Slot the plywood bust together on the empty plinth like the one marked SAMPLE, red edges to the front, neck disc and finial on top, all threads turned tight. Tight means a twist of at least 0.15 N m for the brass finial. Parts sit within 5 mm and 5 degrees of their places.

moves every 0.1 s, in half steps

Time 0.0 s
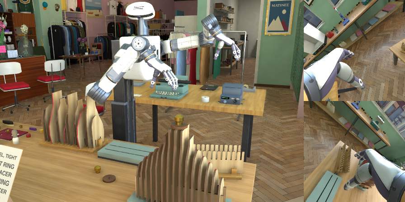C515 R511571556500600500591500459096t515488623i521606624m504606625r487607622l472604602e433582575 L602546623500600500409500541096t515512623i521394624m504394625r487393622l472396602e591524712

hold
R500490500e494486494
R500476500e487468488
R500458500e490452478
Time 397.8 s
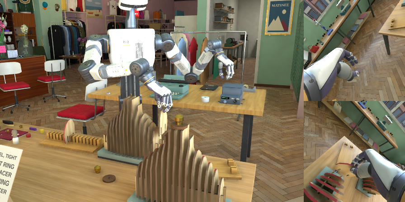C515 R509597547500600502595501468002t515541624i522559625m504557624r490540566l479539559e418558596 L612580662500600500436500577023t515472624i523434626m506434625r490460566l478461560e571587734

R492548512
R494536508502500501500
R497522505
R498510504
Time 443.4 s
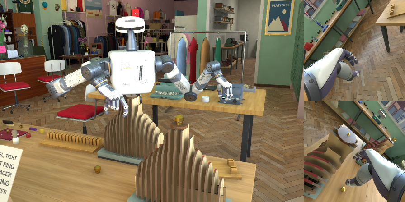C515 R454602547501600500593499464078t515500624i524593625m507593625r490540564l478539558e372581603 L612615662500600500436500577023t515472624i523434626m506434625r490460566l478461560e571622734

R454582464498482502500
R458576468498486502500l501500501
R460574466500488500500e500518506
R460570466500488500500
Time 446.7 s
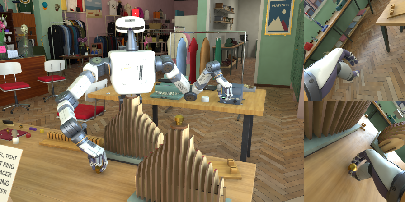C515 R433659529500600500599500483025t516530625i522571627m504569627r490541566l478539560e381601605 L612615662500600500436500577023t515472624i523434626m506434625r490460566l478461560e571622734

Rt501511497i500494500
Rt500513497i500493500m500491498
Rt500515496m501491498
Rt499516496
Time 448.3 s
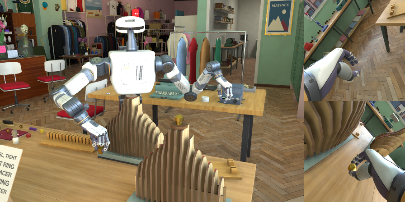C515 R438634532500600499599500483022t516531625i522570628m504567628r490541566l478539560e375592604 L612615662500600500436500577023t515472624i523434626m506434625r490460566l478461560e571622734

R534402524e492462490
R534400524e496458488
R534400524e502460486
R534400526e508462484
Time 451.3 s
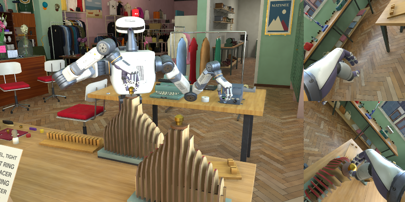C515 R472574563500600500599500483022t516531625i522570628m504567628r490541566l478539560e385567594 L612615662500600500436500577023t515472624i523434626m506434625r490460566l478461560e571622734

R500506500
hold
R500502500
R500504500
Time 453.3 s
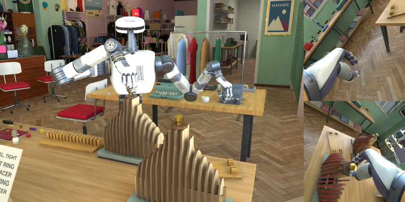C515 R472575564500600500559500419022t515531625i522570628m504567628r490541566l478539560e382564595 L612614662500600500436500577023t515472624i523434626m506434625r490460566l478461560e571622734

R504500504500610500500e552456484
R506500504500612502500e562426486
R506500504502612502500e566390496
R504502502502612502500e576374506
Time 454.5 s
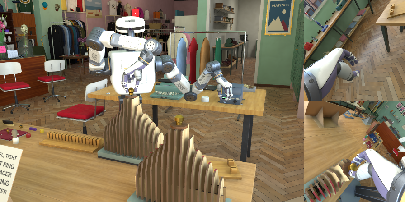C515 R474575564500600500400500505022t515531625i522570628m504567628r490541566l478539560e429518604 L612615662500600500436500577023t515472624i523434626m506434625r490460566l478461560e571622734

R500502498500538498500
R500500502500514500500
R500500502
hold
R502502498500500498500
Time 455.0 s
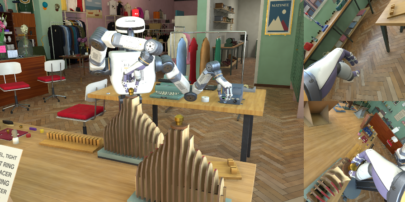C515 R474575564499600500401499516022t515531625i522570628m504567628r490541566l478539560e433518605 L612615662500600500436500577023t515472624i523434626m506434625r490460566l478461560e571622734

Rt499502500i500497500m500495499
Rt499500500i500499500m500499500
Rt500498500i500502500m500502500
Rt500497499i499505499m500505499
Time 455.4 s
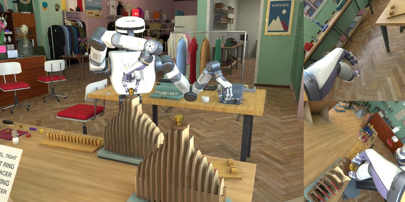C515 R474575563500600500401500516026t515528626i522571628m504568628r490541566l478539560e433518605 L612614662500600500436500577023t515472624i523434626m506434625r490460566l478461560e571622734

Rt500491499i499509498m500510499
R498500500t500489499i500509497m501509498
Rt500493499i501503498m502504498
Ri502498500m502499499
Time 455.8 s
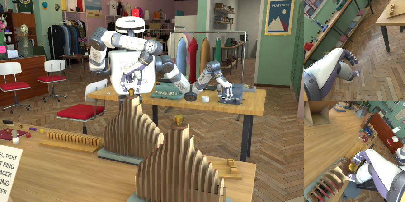C515 R474575564500600500401500516043t515519624i522578625m505576625r490541566l478539560e432518605 L612615662500600500436500577023t515472624i523434626m506434625r490460566l478461560e571622734

R498500500i501496500
R494502498502500500500i501497500
R494504496502486500500m501499500
R496502496502464500500e482484508
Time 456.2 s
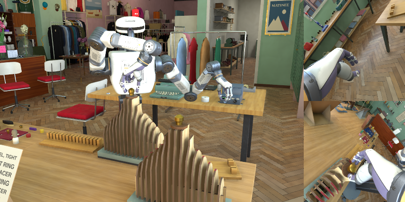C515 R473576563500600501401500510041t515519624i524575625m506574626r490541566l478539560e431518605 L612615662500600500436500577023t515472624i523434626m506434625r490460566l478461560e571622734

R498500500500434498500i500499500
R500498502500410498500
R500498502500392500500e432464514
R500500500498386500500t500501500
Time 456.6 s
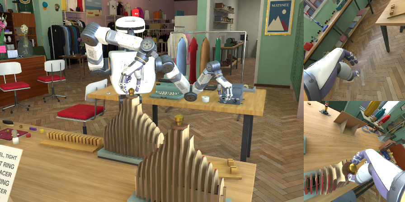C515 R473576563500600501414501448040t515519624i524574625m507574626r490541566l478539560e422512607 L612615662500600500436500577023t515472624i523434626m506434625r490460566l478461560e571622734

R498500500498386500500
R500500500500388500500e398496506
R500500500500386500500
R500500500500386498500e390524502
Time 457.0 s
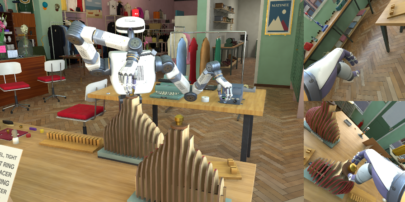C515 R473576563499600501477500403039t515520624i524574625m507574626r490541566l478539560e402510609 L612615662500600500436500577023t515472624i523434626m506434625r490460566l478461560e571622734

R498502500500388498500
R498500500500388498500
R498500500500390500500e412562494
R498502498502396500500
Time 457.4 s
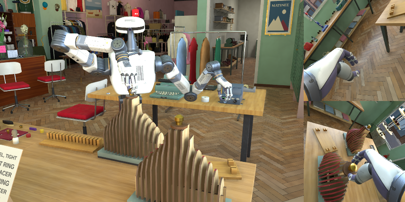C515 R473576563498600500552501415039t515520624i524574625m507574626r490541566l478539560e382520608 L612614662500600500436500577023t515472624i523434626m506434625r490460566l478461560e571623734

R500502498502400498500
R502502498502398498500e468604466
R500502496500396498500e490614458
R496504496502396500500
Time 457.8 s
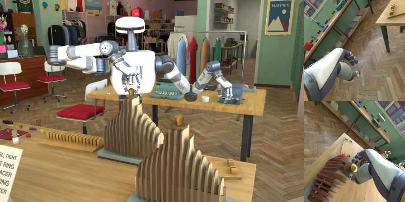C515 R473576563499600499595501469039t515520624i524574625m507574626r490541566l478539560e375538602 L612614662500600500436500577023t515472624i523434626m506434625r490460566l478461560e571623734

R498502498502392500500
R502500500502388500500
R502500500500386500500
R502502500500386500500e600514466
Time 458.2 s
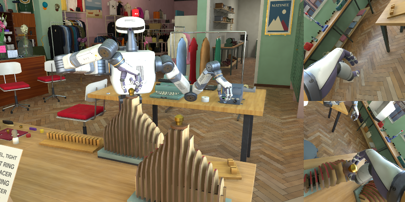C515 R472576563500600499589501545039t515520624i524574625m507574626r490541566l478539560e387549595 L612615662500600500436500577023t515472624i523434626m506434625r490460566l478461560e571622734

R500502500502386500500
R500500502502386502500
R502500502500386502500e620478492
R504502502500408502500e596442506
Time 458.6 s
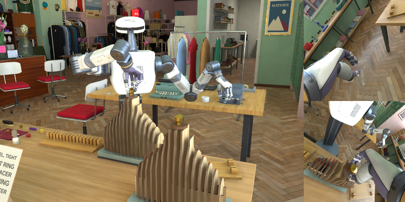C515 R473576563501600499533500595039t515520624i524574625m507574626r490541566l478539560e408549591 L612615661500600500436500577023t515472624i523434626m506434625r490460566l478461560e571622734

R502500502500432502500e570416520
R498498500498456502500e552418524
R496496498498476502500
hold
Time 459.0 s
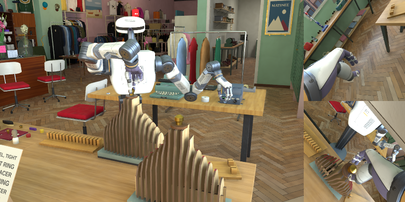C515 R473576563501600499506501600039t515520624i524574625m507574626r490541566l478539560e419535595 L612615662500600500436500577023t515472624i523434626m506434625r490460566l478461560e571622734

hold
hold
Rt500501500i500498500m500497500
Rt500510500i500490500m500494500
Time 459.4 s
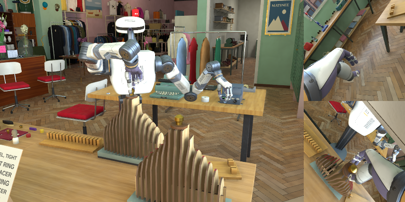C515 R473576563500600499507501600037t515520624i524573625m507573626r490541566l478539560e419535595 L612615662500600500436500577023t515472624i523434626m506434625r490460566l478461560e571622734

Ri500495500
Rt500504500i500494500m500494500
Ri500498500m500498500
Rt501512496i499492498m499493497r500500498l501500498
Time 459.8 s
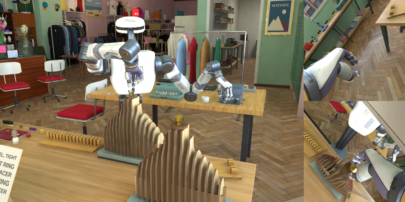C515 R473576563500600499507501600026t515525624i524566626m507567626r490541566l478539560e419535595 L612615662500600500436500577023t515472624i523434626m506434625r490460566l478461560e571622734

Rt502526491i498487496m499489495r500500497l501500497
Rt503533487i498484494m499485493
Rt503530488r500500497l501500497
R500500500500516500500t503531488i498483494m500484493r500500497e484492504
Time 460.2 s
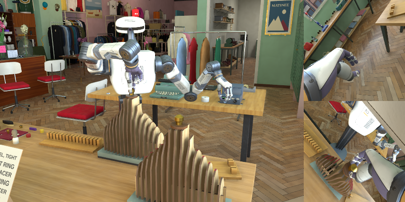C515 R473576563500600499507501600021t515529623i524564625m506566625r490541562l479539556e419535595 L612615662500600500436500577023t515472624i523434626m506434625r490460566l478461560e571622734

R500500500500540500500t503530489i498484495m500485494l500500498
R498500500500572500500t503528489i498485495m500486494r500500497l500500498
R498500500500596500500t503526491i497487496m499487495l500500498e396508500
R498500500500610500500t503524492i497488497m499488496r500501497l500501498e376524504
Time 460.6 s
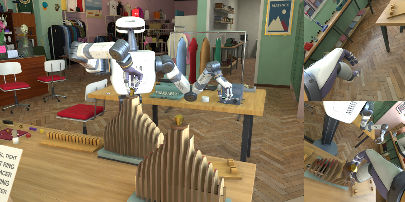C515 R473576563499600499557501582022t514528624i524564625m506566625r491540559l479539554e407534595 L612615662500600500436500577023t515472624i523434626m506434625r490460566l478461560e571622734

R500500500500614498500t503523492i498489496m499489496l500501498
R502500500498616498500t503520494i498490497m500490497r499501498
R502500500498616498500t503518495i498491497m500491497r499501498l500501499e402464544
R500500502498612498500t503517495l500501499
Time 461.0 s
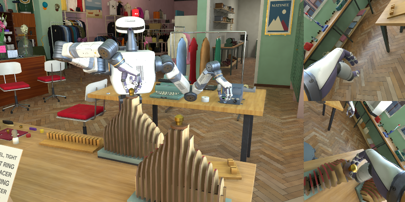C515 R473576563498600499598502518022t515528624i523564625m506566625r490542557l478541552e385533600 L612615662500600500436500577023t515472624i523434626m506434625r490460566l478461560e571622734

R500500500500610498500m500492497r500501499e450428556
R500500500500608498500t503518495r500501499l500501499
R502500500498602498500t503521493i499489496m500490496e508396562
R502500502498596500500t503524492i499488496m500489496
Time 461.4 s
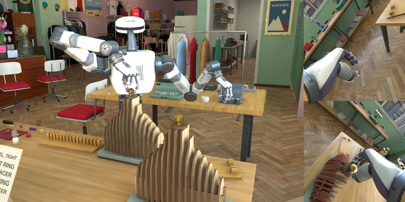C515 R473576563499600500585501448022t515528624i524564625m506566625r490543556l478542551e380517611 L612614662500600500436500577023t515472624i523434626m506434625r490460566l478461560e571622734

R502500500500594500500e574382572
R502500500500596500500t503525491i498488496m500488495
R500500500500600502500
R500500500500606502500e608444544
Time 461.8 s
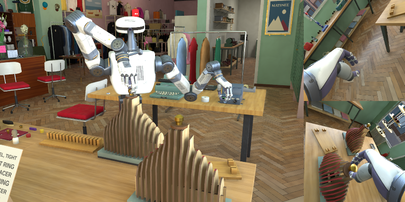C515 R473576563500600501533501406022t515528624i524564625m507566625r490543556l478542551e398495625 L612615662500600500436500577023t515472624i523434626m506434625r490460566l478461560e571622734

R500500498498610502500e584486502
R500500496498614502500t504523492m499489496e566520466
R500500496500616502500e560540444
R502500498500616502500t504522493i498489497m499490496e558560430
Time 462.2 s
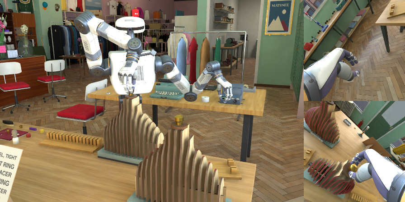C515 R473576563501600501457501410022t515528624i524564625m506566625r490543556l478542551e412496622 L612614662501600500436500577023t515472624i523434626m506434625r490460566l478461560e571622734

R502500500500614502500e554574422
R502500502502616502500t503521494e558576432
R500500502502616500500t503520494i498489497m500491497
R500500502502616502500t502519494i498490497
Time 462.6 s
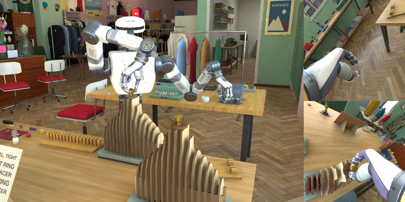C515 R473576563501600500406501467022t516528624i524564625m506566625r490543556l478542551e423509609 L612614661501600500436500577023t515472624i523434626m506434625r490460566l478461560e571622734

R500500502502602502500t502518494m500492497
R502500502502582502500i498491497
R500500502502548500500i498490497
R500500502502520500500t503520494m500491497
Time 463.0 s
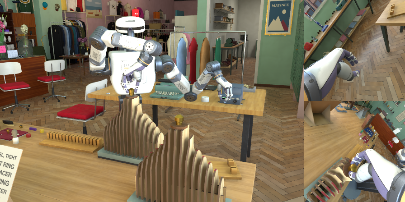C515 R473576563500600500401500516022t515528624i524564625m506566625r490543556l478542551e432517606 L612615661500600500436500577023t515472624i523434626m506434625r490460566l478461560e571622734

Rt503521493i498489496m500490496
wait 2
Rt502514496i499493498m499494498
Rt500503500i500498500m500498500
Rt500498500i500501500m500502500
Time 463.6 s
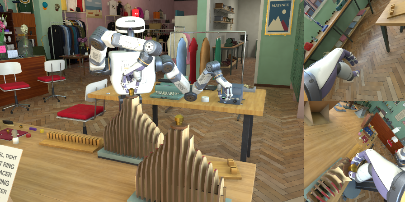C515 R473576563500600500401500516023t516528624i524565625m506566625r490543556l478542551e433517606 L612615662500600500436500577023t515472624i523434626m506434625r490460566l478461560e571622734

Rt500497500i500503500m501504500
Rt500494500i500508500m500507500r500500501l500500501
Rt500493500i500509500m500507500r500500503l500498504
Rt500495500m500504500r500497505l500499503
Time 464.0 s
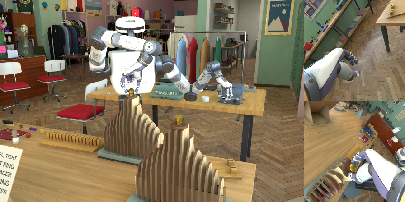C515 R473576563501600500401500516036t515522624i524572625m507573625r490542557l478541552e433517606 L612615662500600500436500577023t515472624i523434626m506434625r490460566l478461560e571622734

Ri500502500m500501500r500498506l500499504
Rr500499503
Rr500500502l501498504
R498500500500494500500r500500502
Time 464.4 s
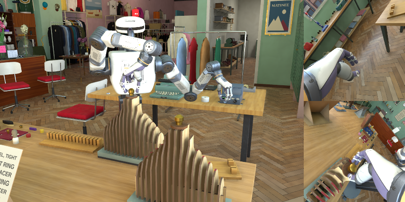C515 R473576563501600500401500516040t515519624i524574625m507574625r490540562l478540556e433517606 L612615662500600500436500577023t515472624i523434626m506434625r490460566l478461560e571622734

R498498500498472500500r500499503l501499503e490482510
R500498500498444500500r500500502
R500498502500414500500r500500502
R500500502500396500500e436462514
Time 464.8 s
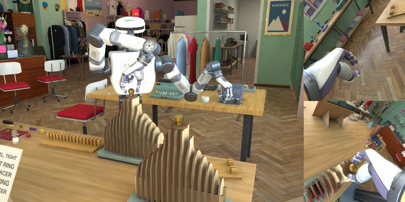C515 R473576563500600500402500481040t515519624i524574625m507574625r490540565l479539559e428513608 L612615662500600500436500577023t515472624i523434626m506434625r490460566l478461560e571623734

R498500500500388500500
R500500500500386500500e402490500
R500500500500386500500
R500500500500386498500
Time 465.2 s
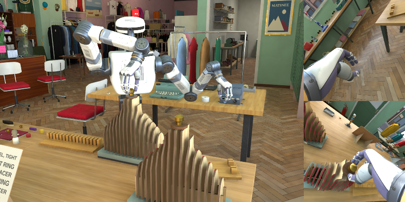C515 R473576563500600501445500417040t515519624i524574625m507574625r490540566l479539559e409510608 L612615662500600500436500577023t515472624i523434626m506434625r490460566l478461560e571623734

R500498500500388498500
R498500500500388498500
R498500500500386500500e394548498
R498502500500388500500
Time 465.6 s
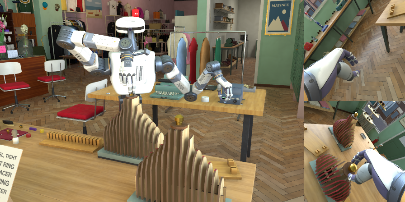C515 R473576563499600501521501402040t515519624i524574625m507574625r490540566l479539559e387517608 L612614662500600500436500577023t515472624i523434626m506434625r490460566l478461560e571623734

R500500498500394498500
R500502498502398498500
R500502496502400498500
R500502498502402498500e486592468
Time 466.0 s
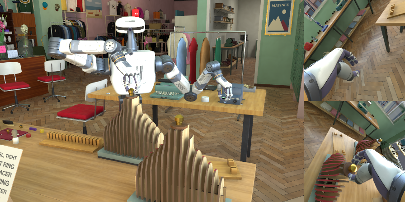C515 R473576563499600500580501441040t515519624i524574625m507574625r490540566l479539559e376530605 L612614662500600500436500577023t515472624i523434626m506434625r490460566l478461560e571622734

R498502498502400498500
R498502498502396500500
R500502498502390500500
R502502500502388500500e576534462
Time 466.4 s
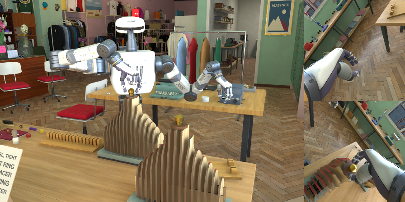C515 R472576563499600499600501508040t515519624i524574625m507574625r490540566l479539559e381545598 L612614662501600500436500577023t515472624i523434626m506434625r490460566l478461560e571622734

R502502500502384500500
R502500500500384500500
R502502502500384500500e616502478
R502500500500386502500
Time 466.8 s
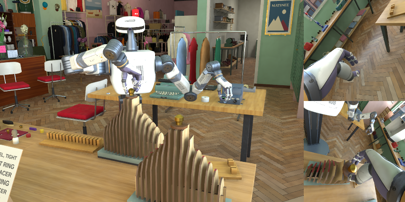C515 R473576563501600499564500577040t515519624i524574625m507574625r490540566l479539559e400549592 L612615662501600500436500577023t515472624i523434626m506434625r490460566l478461560e571622734

R502500502500400504500e608464500
R502500502500426504500e580434514
R500498502500446502500e562410526
R498498500500466502500e544432526
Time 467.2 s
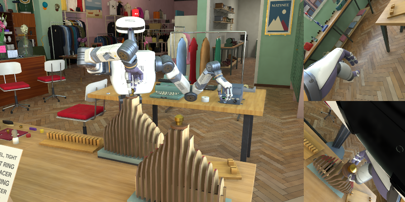C515 R473576563500600500513500599040t515519624i524574625m507574625r490540566l479539559e417538594 L612615662500600500436500577023t515472624i523434626m506434625r490460566l478461560e571623734

hold
hold
R498500498500500500500
hold
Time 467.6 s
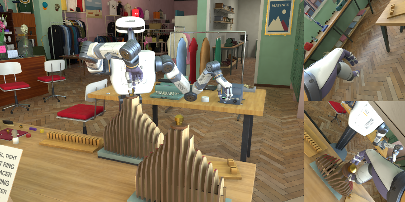C515 R473576563500600500506500600040t515519624i524574625m507574625r490540566l479539559e420534595 L612615661500600500436500577023t515472624i523434626m506434625r490460566l478461560e571622734

R500500500
Rt500502500i500497500m500497500
Rt500508500i500492500m500492500
Rt500511498i499494499m499495498r500500499l500500499
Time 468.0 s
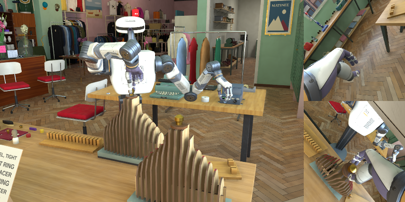C515 R473576563500600500506500600034t515522624i524571625m507571625r490540566l479539559e420534595 L612615662500600500436500577023t515472624i523434626m506434625r490460566l478461560e571622734

Rt500504500i500495500m500495500r500500501l500500501
Rt500501500i500498500m500498500
Rt501514496i499491498m500492498r500501499l501501499
Rt503530489i498485495m499486494r500500497l501500497
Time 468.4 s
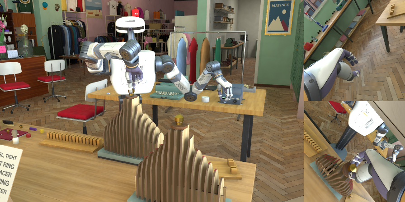C515 R473576563500600500506500600024t516527623i524566625m506566625r490540565l479539559e420534595 L612615662500600500436500577023t515472624i523434626m506434625r490460566l478461560e571622734

Rt504535485i498483494m499484493l501500497
Ri498483494m499484493r500500497l501500497
R500498500500518500500t504534486i497481494m499482493r500500497
R500500502500542500500r500500497l500500498
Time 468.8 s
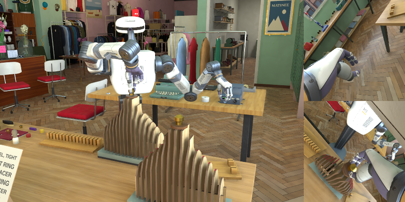C515 R473576563500600500514500599021t516528623i524565625m505564625r490540561l479539555e419534595 L612615662500600500436500577023t515472624i523434626m506434625r490460566l478461560e571622734

R498500500500572500500t503532487i497482494m500484493r500500497l500500498
R498500500500596500500t503529489i498485495m501487494l500500498e392512500
R498500500500610500500t502525491i499487496m501489495r500501497l500501498e374530502
R498500500500614498500t501521493i499489496m500491496l500501498
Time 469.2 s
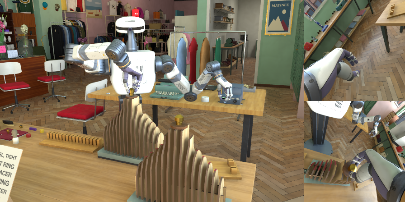C515 R473576563499600500572501570022t515528624i524565625m506565625r490540558l479540553e401536595 L612614662500600500436500577023t515472624i523434626m506434625r490460566l478461560e571622734

R500500500500614498500t501519494i499491497m500492497
R500500502498616498500t501517495m500492497r499501499l500501499
R500498502498612498500t502517495l500501499
R500500502500608498500t503520494m500491496r500501499e444440550
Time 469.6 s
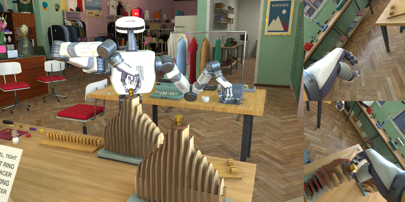C515 R473576563499600500600501499023t514527624i524565625m506565625r490541557l478541551e381532602 L612614662500600500436500577023t515472624i523434626m506434625r490460566l478461560e571622734

R502500500500602498500t503523493i498489497m500489496r500501499l500501499
R502500502500598500500t504526491i498488496m500488495
R502500502498594500500t504529490i497486496m499487495r500501499e524400556
R500500502498592500500t504528490
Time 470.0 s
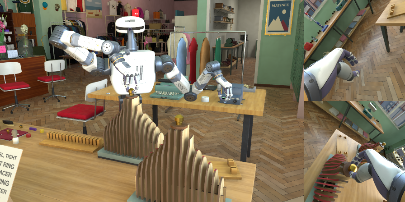C515 R473576563500600501577501436022t514528624i524565625m506565625r490542556l478542551e380516612 L612615662500600500436500577023t515472624i523434626m506434625r490460566l478461560e571622734

R500500500498592500500t504527490i498487496e574394560
R500500500500596502500t504525491m500488495
R500500498500602502500t504523492i499488496e588446526
R500500498500608502500t504521493i498489496m500489496e572492488
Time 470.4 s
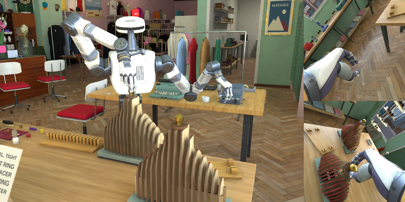C515 R473576563501600501520501402022t515528624i524565625m506565625r490543556l478542551e395499621 L612615662500600500436500577023t515472624i523434626m506434625r490460566l478461560e571622734

R500502498498612502500t504520494i498490497m500490497e566524460
R498502496500614502500t503519494i498491497m500491497e582522462
R500500498500616502500e588532460
R502500502500616502500e582554448
